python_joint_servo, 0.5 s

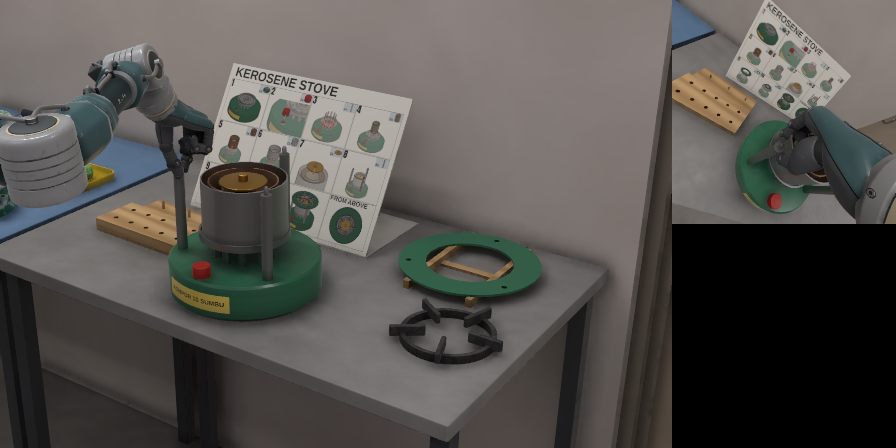R joints 63 97 -56 124 77 -60 35, 443 -352 215, 3 4 -100, 100 -2 3, 1, tips 10 36 124, 21 59 126, 6 45 70, -10 42 61, -22 41 56. Torso joints 619. Base. Camera -745 -1508 840, 75 53 -40, 58 -81 1
arm.servo_j([1.091, 1.697, -0.972, 2.172, 1.351, -1.042, 0.610])
arm.gripper.move(0.001)
arm.move_thumb(0.010, 0.036, 0.124)
arm.move_index(0.021, 0.059, 0.126)
arm.move_middle(0.006, 0.045, 0.070)
arm.move_ring(-0.010, 0.042, 0.061)
arm.move_little(-0.022, 0.041, 0.056)
torso.move(0.619)
base.move(0.000, 0.000, 0.000)

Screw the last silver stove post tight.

arm.servo_j([1.091, 1.697, -0.972, 2.174, 1.351, -1.043, 0.611])
arm.gripper.move(0.005)
arm.move_thumb(0.017, 0.030, 0.124)
arm.move_index(0.015, 0.062, 0.125)
arm.move_middle(0.006, 0.045, 0.069)
